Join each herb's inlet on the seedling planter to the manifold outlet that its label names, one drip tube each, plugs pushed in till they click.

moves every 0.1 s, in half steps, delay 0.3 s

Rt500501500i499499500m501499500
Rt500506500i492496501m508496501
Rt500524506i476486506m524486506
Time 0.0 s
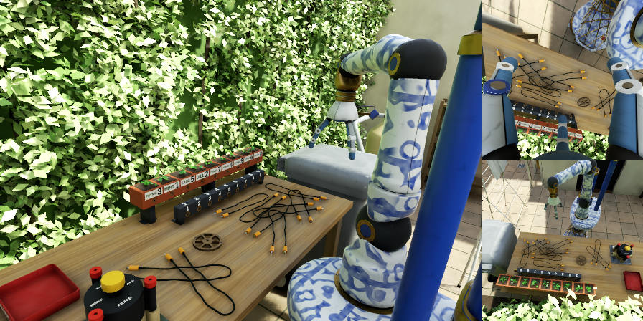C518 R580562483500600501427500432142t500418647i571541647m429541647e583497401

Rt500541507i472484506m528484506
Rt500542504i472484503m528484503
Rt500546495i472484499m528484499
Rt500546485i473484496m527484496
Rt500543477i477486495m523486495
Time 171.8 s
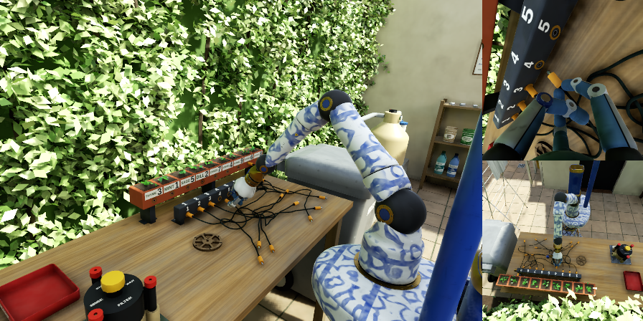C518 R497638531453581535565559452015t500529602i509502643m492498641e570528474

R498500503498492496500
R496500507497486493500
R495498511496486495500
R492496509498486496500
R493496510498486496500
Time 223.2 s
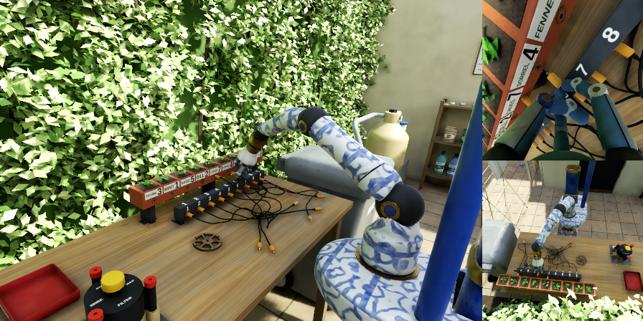C518 R502623571462588529570548447014t500529602i508502643m493499642e558542483

R494494508495488497500
R496496507497492498500
R495500504
R495500504
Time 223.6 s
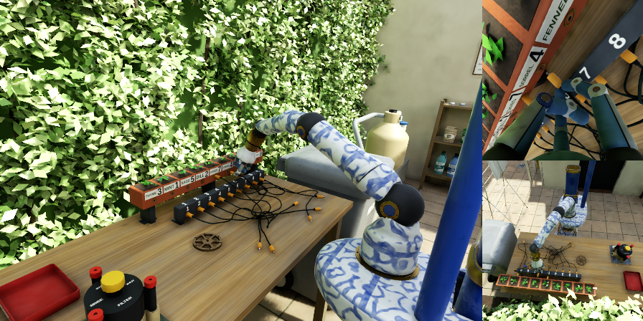C518 R501622573463590523576544451014t500529602i508502643m493499642e558547486

R494498506
R493498507
R493500507
R493500507
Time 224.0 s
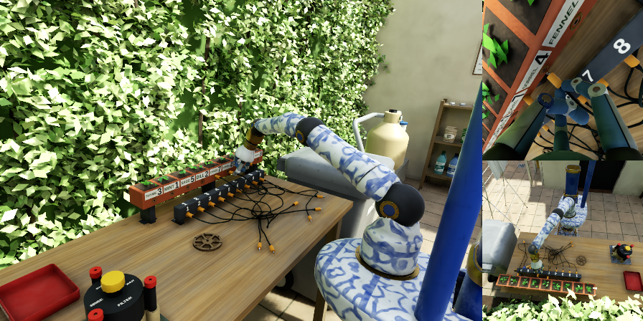C518 R500622574463590521577543453014t500529602i508502643m493499642e558552488

R493496507
hold
hold
R494498501
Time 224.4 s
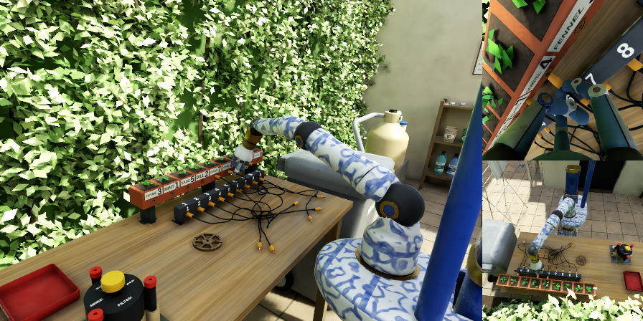C518 R498621575463590521577543453014t500529602i508503643m492501642e558555490

hold
hold
hold
hold
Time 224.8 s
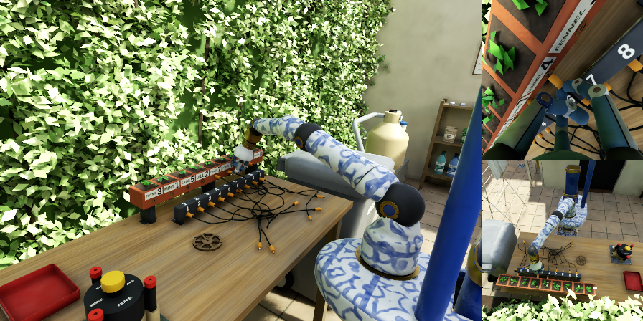C518 R498621575463591521577542453014t500529602i508504643m492502643e558557490

R496498502502500501500
R491496506508500510500
R486496507513500516500
R487496506517500518500
R487498506515500520500
R487496506515500520500
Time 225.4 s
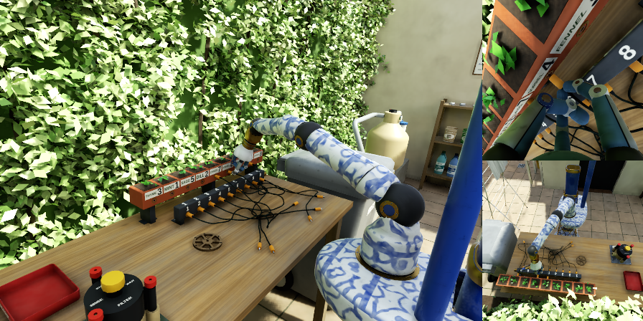C518 R498621576461589523576546454016t500529602i508506644m492505643e558554489

R487496506517500518500
R487496506511502512500
hold
R486498507502500504500
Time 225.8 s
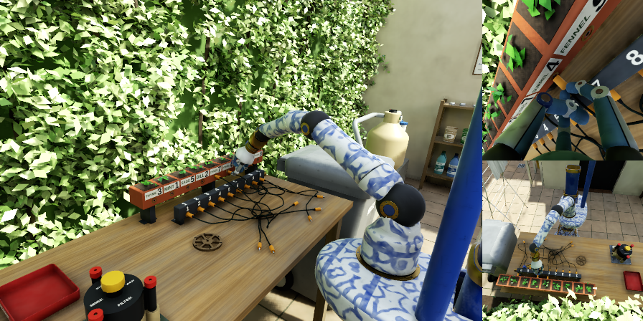C518 R497621576449580532569560459021t500529602i508511644m492510644e562545487

hold
hold
R478492507
R474486509
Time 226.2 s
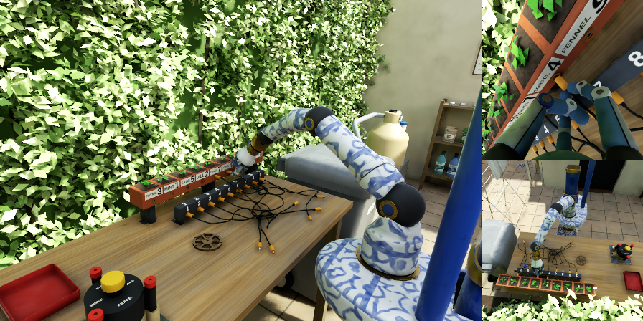C518 R497620576446577535566564461022t500529602i508512645m492511644e564543487

R472486513
R477494513
R474494517
R472494517
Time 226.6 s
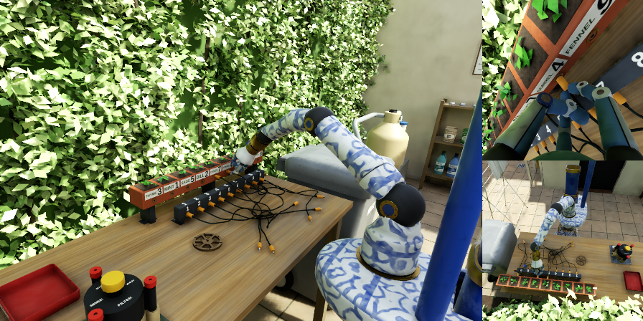C518 R495619577446576535566565461023t500529602i508514645m491511645e563543487

R473492515
hold
hold
R479498510
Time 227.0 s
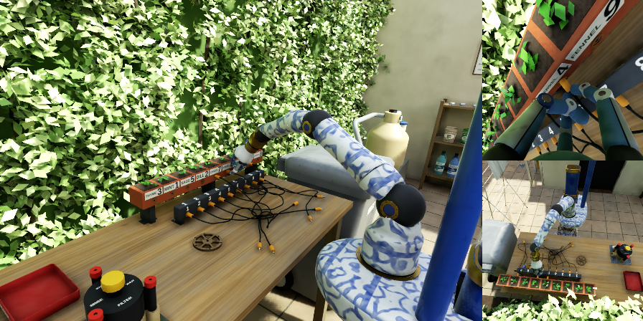C518 R494618578446577534566564461030t500529602i508520645m490517645e562546487

R489504502
R503510492
R510510485
R514508483
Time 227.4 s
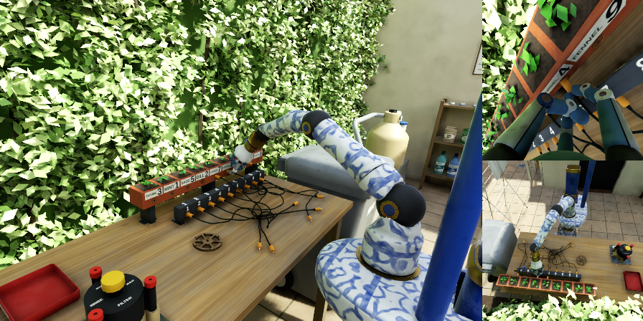C518 R494618578446577534566564461031t500529602i508520645m490518645e562546487

R511502488i483491489m516493490
Ri482496489m514498491
Rm514501492
hold
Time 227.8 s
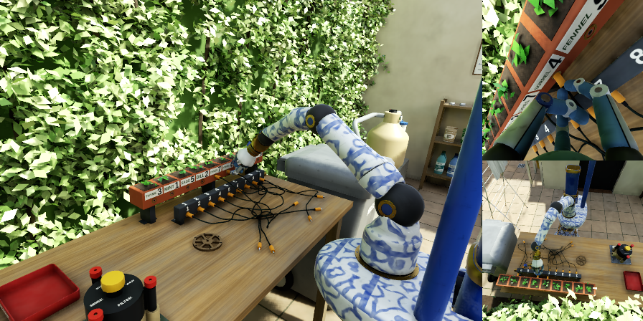C518 R497621575445576536565565462015t500529602i510505644m494502642e565541487

Ri502502498m495503500
Ri511506499m487508500
Ri512506498m488507499
Ri512506502m489506502
Ri501501503m499501503
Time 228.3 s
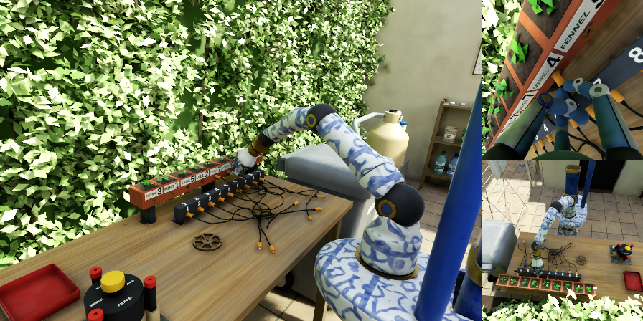C518 R497621575445575536565566462015t500529602i509505642m492502642e566540487

Ri495498504m503500504
Rm505499503
Ri495498501
hold
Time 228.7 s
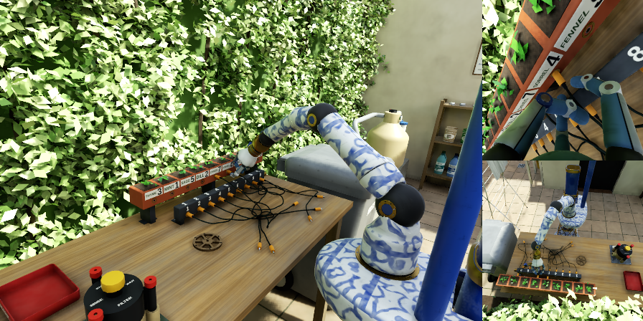C518 R497620575445575536565566462032t500529602i520510644m482509644e566540486

hold
R521478483506506502500
R542456466512518503500m501500500
R558450452518538505500
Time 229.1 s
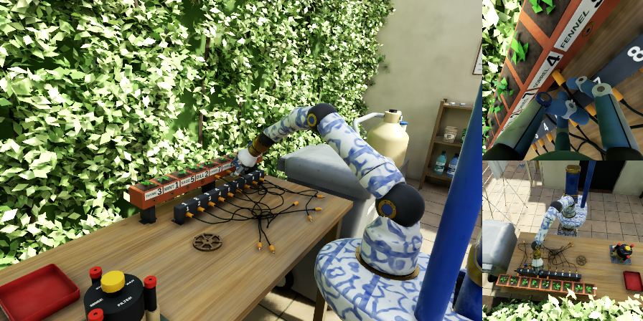C518 R497620575445575536565566462025t500529602i514508646m486508646e566540486

R563462449521556505500
R567478446521568502500
R571490449520574499500
R568502452518576498500
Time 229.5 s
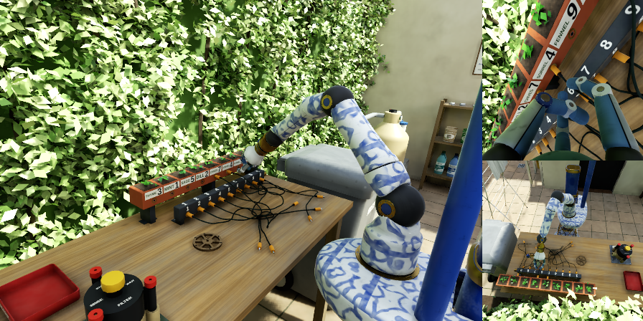C518 R507612568452569555554572457024t500529602i514508646m487508646e573526479

R566508455515578496500
R567514458509580494500
R567520458501580496500
R569526458494578501500
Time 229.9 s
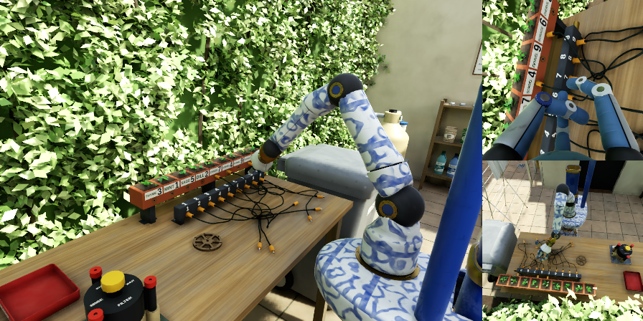C518 R524609558490558581525580446024t500529602i514508646m487508646e574516467

R571532459490576508500
R571538459486568517500
R569546462483560525500
R561556474485548529500
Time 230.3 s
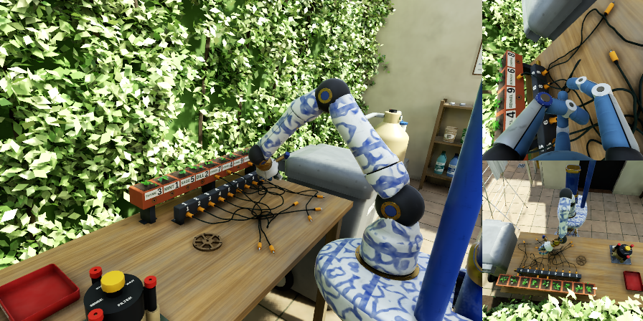C518 R541614548536559572491579440024t500529602i514508646m487508646e565520466

R547564484490536529500
R531562494493520522500
R516552501496506514500
R505530503
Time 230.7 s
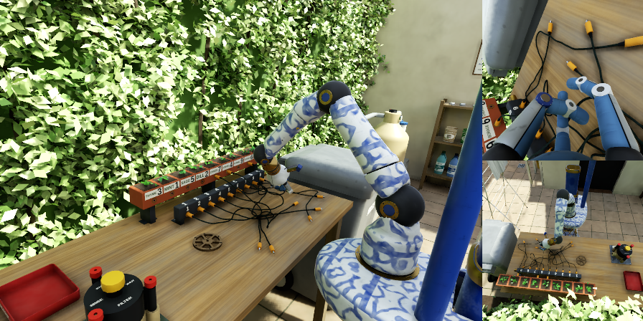C518 R556626541548574548453567443024t500529602i514508646m487508646e567522470

R502510501
hold
hold
hold
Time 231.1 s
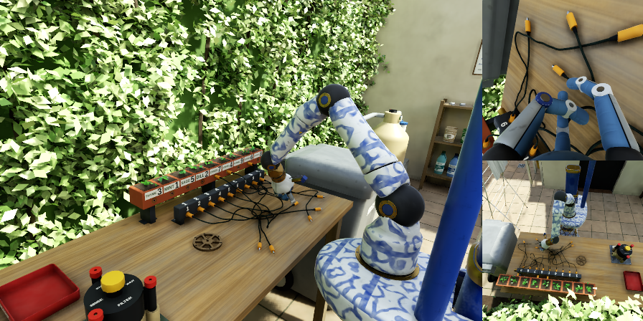C518 R559635540544579543444562444024t500529602i514508646m487508646e569524475

hold
R513512509500498500500
R524524518499496502500
R525530519
R523532516500498500500
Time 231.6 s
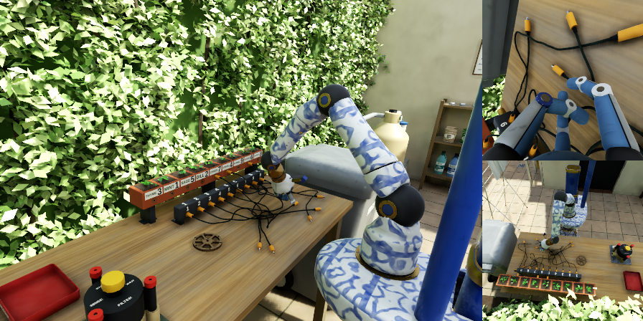C518 R559635540544579543444562444024t500529602i514508646m487508646e569524475

R515528513
R509522508
R503512502
Ri500502502m499502502
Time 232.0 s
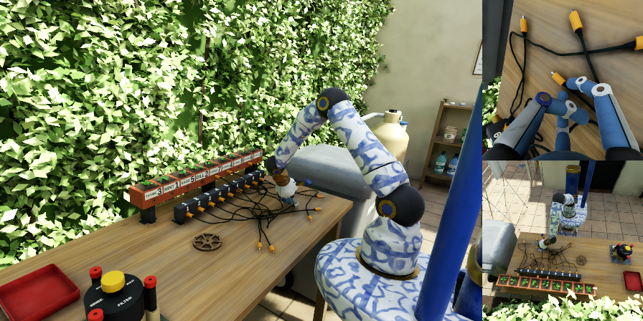C518 R564641544543579544445561443024t500529602i514508646m487508646e569528478

R502504501i500504503m498504503
Ri500506504m497507504
Ri498506504m498507504
Ri479491486m520491486
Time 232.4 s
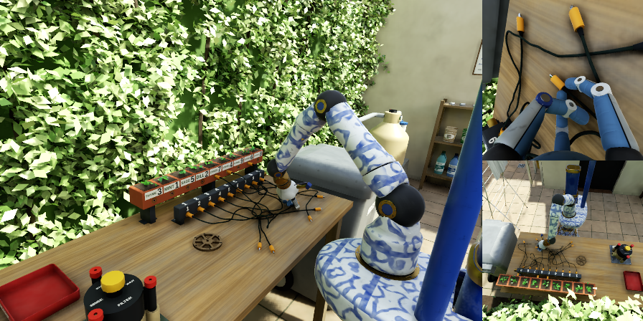C518 R565644545542579544446561443022t500529602i513506645m488505645e569529479

Ri477490484m522490484
Ri481492486m520491486
Ri484498490m518497490
Rm517499491
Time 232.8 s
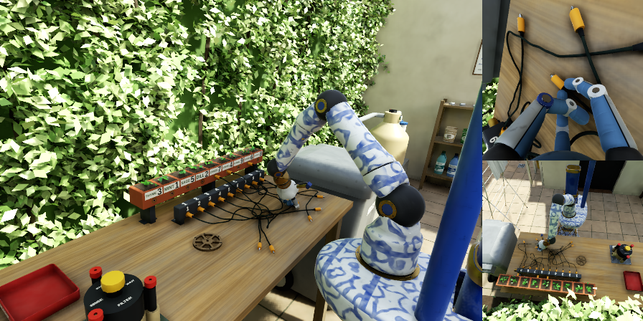C518 R565644545542579544445561443018t500529602i509505647m489505646e569529479

hold
Ri484500491
hold
hold
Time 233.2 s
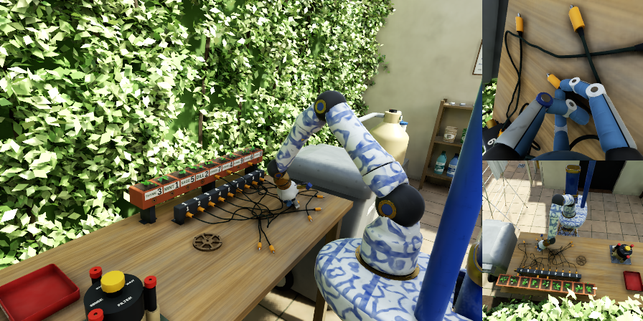C518 R565644546542579544446561443014t500529602i508499643m491500643e569530480

R500494500
R496466499500496500500
R487438498499492502500
R461432490499480502500
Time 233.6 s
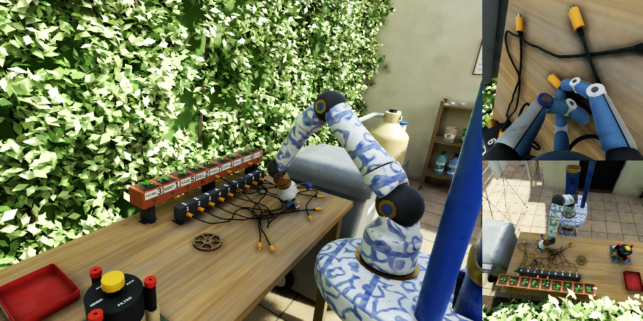C518 R565644545542579544446561443014t500529602i508500643m491501643e569529480

R431438488499466502500
R415454484500454500500
R410468483499448502500
R407478484497444501500
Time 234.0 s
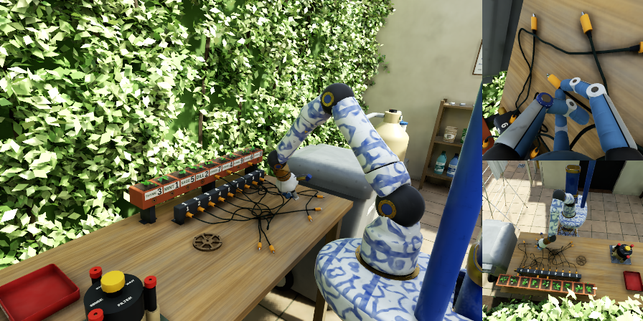C518 R560634545538580547450560438014t500529602i508500643m491501643e572523475

R407486484497442501500
R407486484499440502500
R409486485499438502500
R409486485496438502500
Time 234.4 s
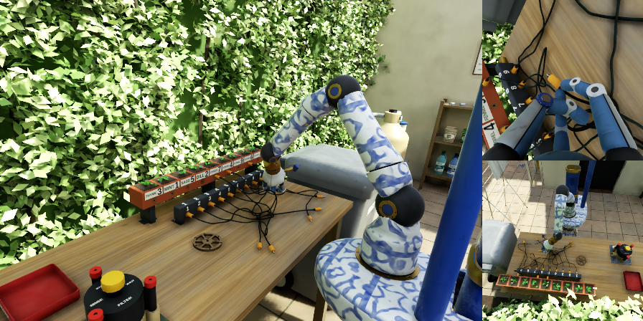C518 R540626541518580557477559423014t500529602i508500643m491501643e573517468

R410486488496438502500
R409488489497440501500
R406488490497442501500
R402490495499444502500
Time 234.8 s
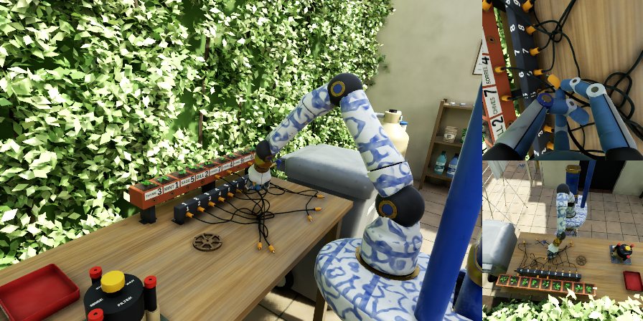C518 R519623537490582557514558420014t500529602i508500643m491501643e574516467

R404494503499450502500
R410500512499460502500
R422506520499470502500
R439512526499482502500
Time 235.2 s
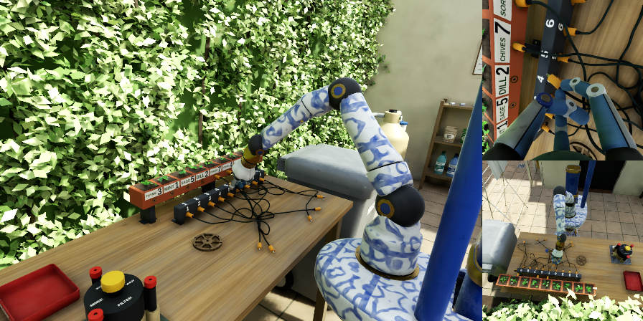C518 R497620534468583546549556433014t500529602i508500643m491501643e575521474

R457514529
R479510517
R494504506
hold
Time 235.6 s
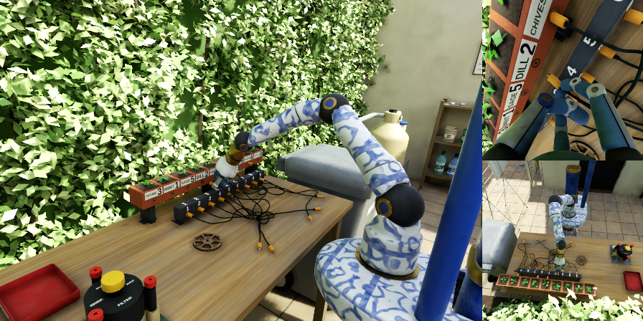C518 R479621537458583536563555446014t500529602i508500643m491501643e573534485

hold
hold
hold
R500498507502498504500
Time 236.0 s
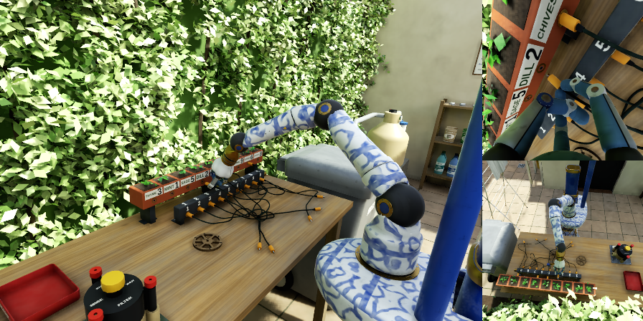C518 R476623539458583536563555446014t500529602i508500643m491501643e571537487

R499498512506498506500
R495500511
R490500508
R490500508
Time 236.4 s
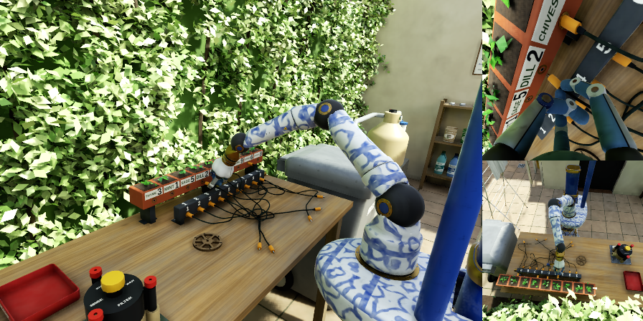C518 R476623541456582537563557447014t500529602i508500643m491501643e571537487

R490498508502500501500
R490496508
R493498507
R495498504
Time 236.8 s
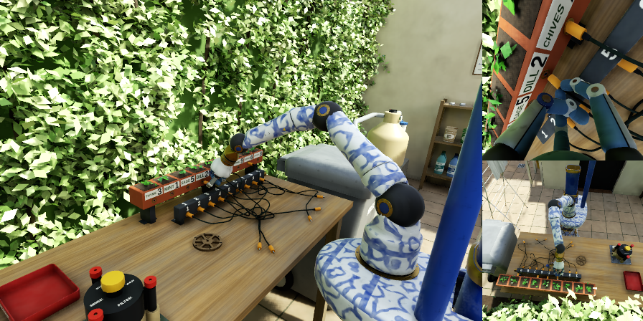C518 R474623542455581538562559448014t500529602i508500643m491501643e570538488

hold
hold
hold
hold
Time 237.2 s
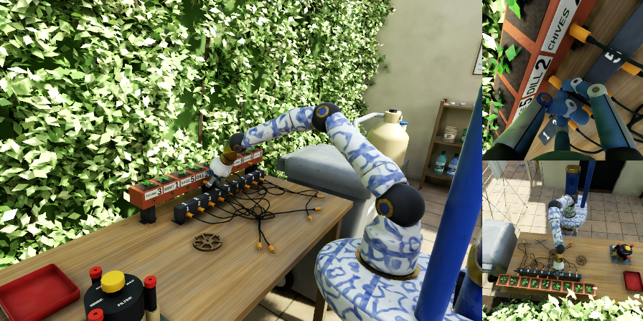C518 R473622543455581538562559448015t500529602i508502644m491503643e569540488

hold
R492498504506500509500
R486496507510500514500
R483496508508500510500
R481496511i483494490m516492490
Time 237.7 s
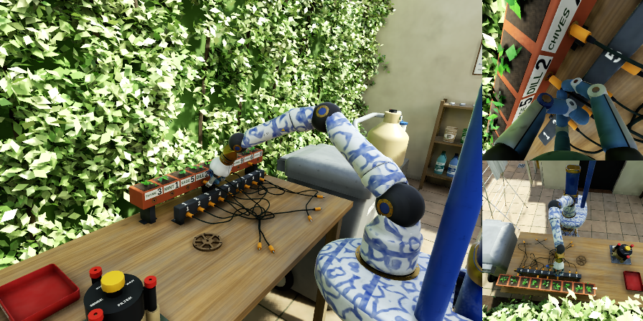C518 R473622543454580539561560448015t500529602i508502644m492504643e569539488

R479494513i483492489
R478494514i483492490m516490490
R474496517
R473496518
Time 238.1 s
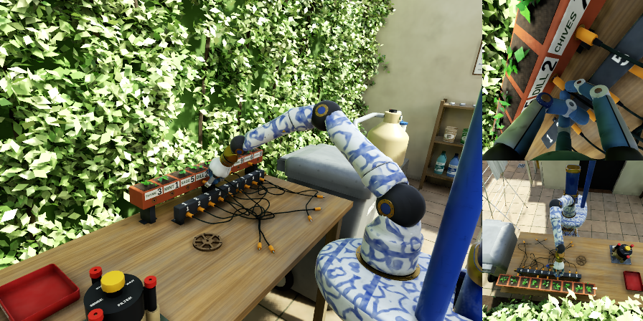C518 R471621544450576542558565451020t500529602i509509645m492510644e568538486

R469496520
R472496520
R475498519
R476500518
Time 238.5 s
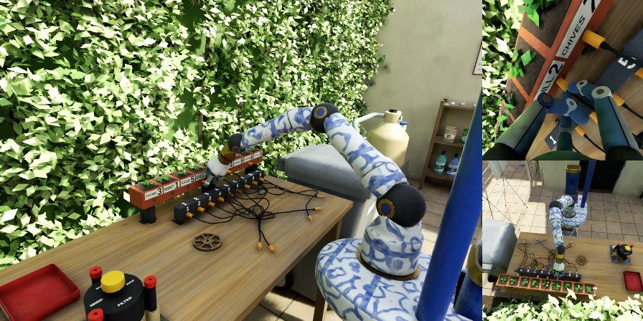C518 R470620545451577541559564450025t500529602i509514645m492514645e567540487

hold
R478502514
R491510506
R504516498
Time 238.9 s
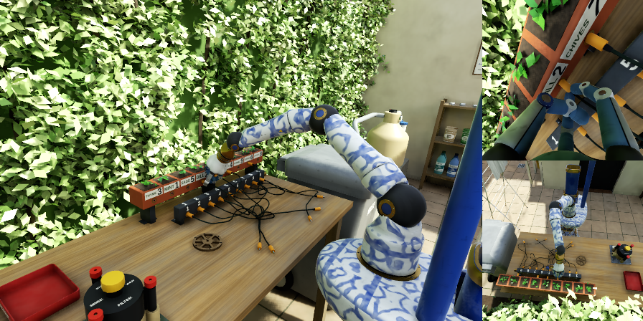C518 R469619546451577541559564450031t500529602i509518645m492519645e567541488

R513516492
R515514488
R513508492
Ri484499491m516497491
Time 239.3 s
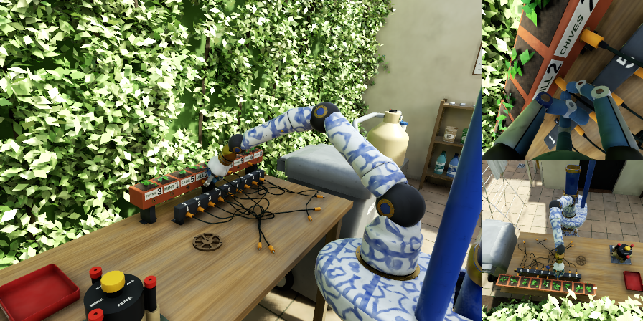C518 R470621545450576542558565451020t500529602i509509644m492509644e568539487

Ri485502493m517500492
Rm517501492
Ri504503500m498502498
Ri513507500m489506498
Ri511507498m489506498
Ri514507500m488507498
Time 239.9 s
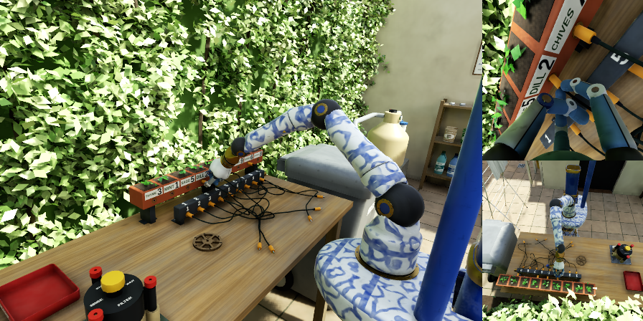C518 R472622544449575542558566451014t500529602i508501643m491501644e568537485

Ri502503503m498503503
Ri497501504m504501504
Ri493499503m508499503
Rm506499503
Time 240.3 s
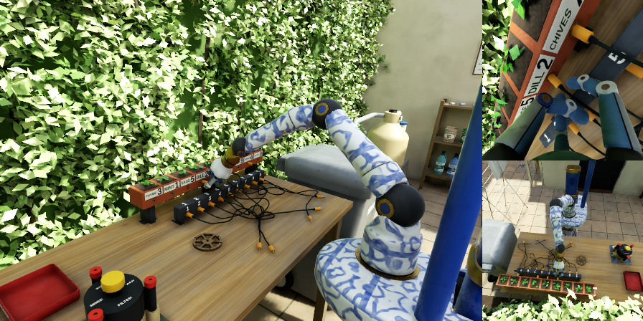C518 R473622543450575542558566451030t500529602i518507642m481507641e568536485

Ri496499501
hold
hold
hold
